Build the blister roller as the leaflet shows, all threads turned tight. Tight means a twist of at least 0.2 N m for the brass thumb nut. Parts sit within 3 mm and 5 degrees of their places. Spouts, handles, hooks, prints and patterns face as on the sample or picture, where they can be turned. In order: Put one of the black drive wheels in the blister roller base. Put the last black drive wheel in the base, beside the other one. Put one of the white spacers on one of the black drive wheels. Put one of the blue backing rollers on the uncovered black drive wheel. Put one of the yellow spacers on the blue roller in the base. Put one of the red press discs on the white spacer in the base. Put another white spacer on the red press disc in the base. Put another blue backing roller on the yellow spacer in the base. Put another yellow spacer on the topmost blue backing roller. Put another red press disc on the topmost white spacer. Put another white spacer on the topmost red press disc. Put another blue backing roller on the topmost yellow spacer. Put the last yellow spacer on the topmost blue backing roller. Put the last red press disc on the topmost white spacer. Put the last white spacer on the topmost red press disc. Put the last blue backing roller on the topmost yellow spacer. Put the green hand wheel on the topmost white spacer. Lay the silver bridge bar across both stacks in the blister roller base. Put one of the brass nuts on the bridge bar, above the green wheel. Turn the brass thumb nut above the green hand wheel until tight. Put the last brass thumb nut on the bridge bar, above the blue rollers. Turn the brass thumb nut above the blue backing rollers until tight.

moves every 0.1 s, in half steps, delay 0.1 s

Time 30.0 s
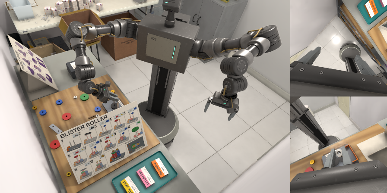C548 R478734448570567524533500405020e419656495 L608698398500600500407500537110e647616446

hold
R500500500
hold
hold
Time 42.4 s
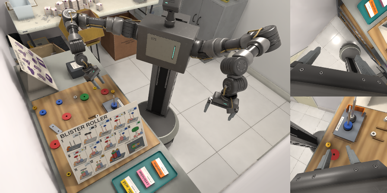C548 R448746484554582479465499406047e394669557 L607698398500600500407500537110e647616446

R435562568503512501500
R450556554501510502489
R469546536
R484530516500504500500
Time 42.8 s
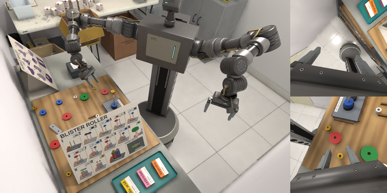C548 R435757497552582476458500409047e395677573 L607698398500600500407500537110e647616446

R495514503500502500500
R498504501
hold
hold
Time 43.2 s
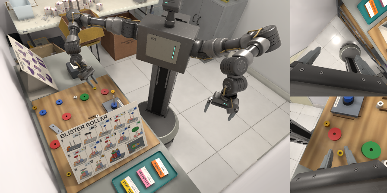C548 R433761499552582475456500410036e396678575 L607698398500600500407500537110e647616446

hold
hold
R501510497
R501520497
R500530500
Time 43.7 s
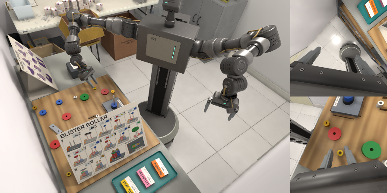C548 R433762499552582475456500410036e396678575 L608698398500600500407500537110e647616446

R500530500
R500526500
R500518500
hold
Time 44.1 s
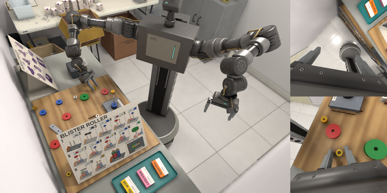C548 R433768499552582475456500410036e395679572 L607698398500600500407500537110e647616446

R501502502
hold
R500500500500500500464
hold
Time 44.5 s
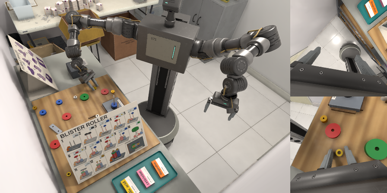C548 R433769499552582475456500410036e395680572 L607698398500600500407500537110e647616446

hold
hold
hold
hold
R500494500
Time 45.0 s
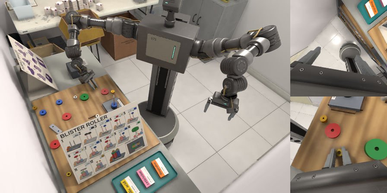C548 R433769499552582475456500410019e395680571 L607698398500600500407500537110e647616446

R502480499
R512462489
R529444471
R545436452
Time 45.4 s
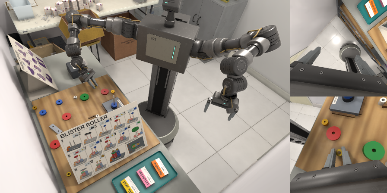C548 R434764498552582475456500410019e395679572 L607698398500600500407500537110e647616446

R556434440
R561436434
R564438430500500500500
R564442430
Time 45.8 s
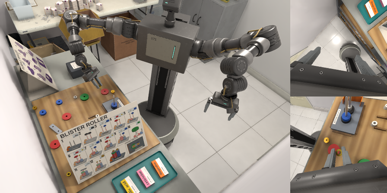C548 R445751486551582475456500410019e394675563 L608698398500600500407500537110e647616446

R567444428
R567448428
R569450427
R569456427
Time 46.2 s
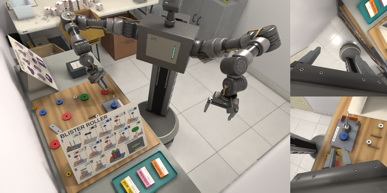C548 R459740472551582475456500410019e395668546 L607698398500600500407500537110e647616446

R565466429
R554482441
R538498460
R519506482
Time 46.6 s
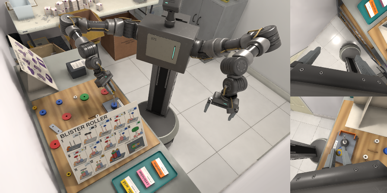C548 R471734459551582475456500410019e399663528 L608698398500600500407500537110e647616446

R507506493
hold
hold
hold
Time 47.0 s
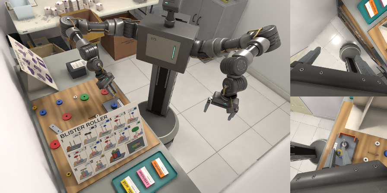C548 R473735457551582475456500410019e400664524 L607698398500600500407500537110e647616446

R499504503
R499508503
R498514501
R498518501
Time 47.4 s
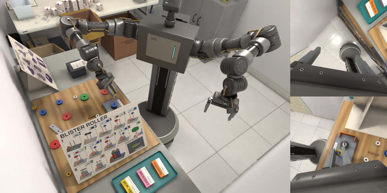C548 R473736458551582475456500410019e400664524 L608698398500600500407500537110e647616446

R500524500
R500528500
R500534500
R500542500
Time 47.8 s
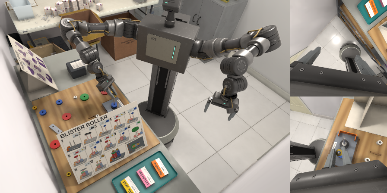C548 R472741458551582475456500410019e400667523 L608698398500600500407500537110e647616446

R500556500
R498568501e502536489
R498564501e500528490
R500550500e503526491
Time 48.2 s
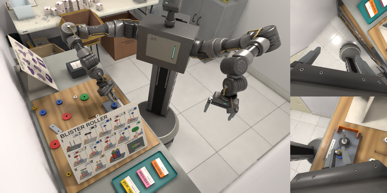C548 R472751458552582475456500410019e400673522 L607698398500600500407500537110e647616447

R500532500e499520496
R501524502e498516497
hold
hold
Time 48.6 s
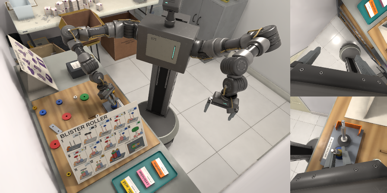C548 R472759458552582475456500410019e401677520 L607698398500600500407500537110e647616446

hold
R500500500500500500510
hold
hold
hold
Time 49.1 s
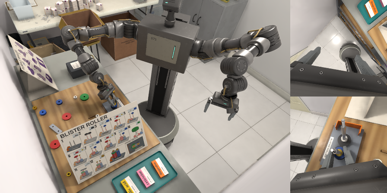C548 R472760458552582475456500410029e401678520 L608698398500600500407500537110e647616446

R500496500
R500484500
R500468500
R500440500
R501416502
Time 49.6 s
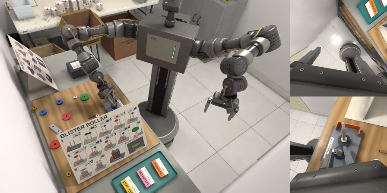C548 R472757458551582475456500410029e401676521 L607698398500600500407500537110e647616446

R500406500
R499410503500500500540e503446515
R493434512
R485464527
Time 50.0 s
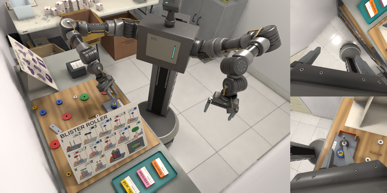C548 R472740458551582474456499410029e400666524 L608698398500600500407500537110e647616446

R470500552
R458524573
R451544584
R449554585502500499460
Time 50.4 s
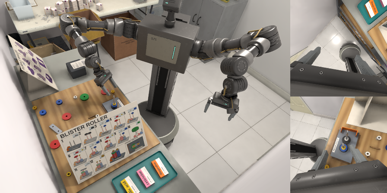C548 R467737467551582474456499410069e397666535 L608698398500600500407500537110e647616446

R453560583
R455566579
R459568571
R462568562501500502533
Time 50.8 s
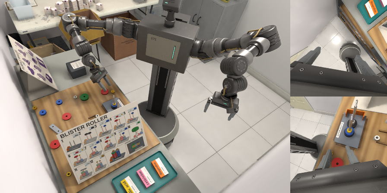C548 R457749483552582475456500410037e394674554 L607698398500600500407500537110e647616446

R475556541
R487540523e500506514
R496522508
hold
